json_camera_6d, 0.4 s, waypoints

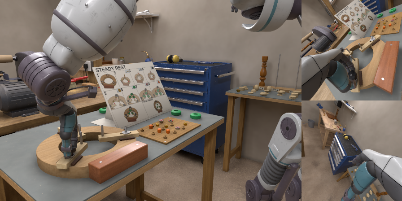R 532 -561 1422, 0 97 24, -5 -24 97, 119, tips 21 -14 152, 30 130 154, 6 130 155. L -237 134 678, -2 97 25, 22 24 -94, 31, tips 22 -31 153, 34 -82 154, 9 -82 154. Base. Camera 373, 0 -97 -24
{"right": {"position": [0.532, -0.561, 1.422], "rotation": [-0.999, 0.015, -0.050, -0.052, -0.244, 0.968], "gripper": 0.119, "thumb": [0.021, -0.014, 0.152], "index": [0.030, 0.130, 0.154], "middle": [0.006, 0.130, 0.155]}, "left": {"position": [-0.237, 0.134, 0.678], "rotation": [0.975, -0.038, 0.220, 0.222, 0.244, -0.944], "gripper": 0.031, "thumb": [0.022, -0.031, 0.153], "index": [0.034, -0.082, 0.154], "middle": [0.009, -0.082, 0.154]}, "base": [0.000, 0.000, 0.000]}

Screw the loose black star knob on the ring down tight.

{"right": {"position": [0.532, -0.561, 1.422], "rotation": [-0.999, 0.016, -0.049, -0.052, -0.243, 0.969], "gripper": 0.119, "thumb": [0.021, -0.014, 0.152], "index": [0.030, 0.130, 0.154], "middle": [0.006, 0.130, 0.155]}, "left": {"position": [-0.237, 0.135, 0.677], "rotation": [0.777, 0.162, -0.608, -0.629, 0.191, -0.754], "gripper": 0.016, "thumb": [0.024, -0.052, 0.148], "index": [0.032, -0.071, 0.151], "middle": [0.009, -0.070, 0.150]}, "base": [0.000, 0.000, 0.000]}
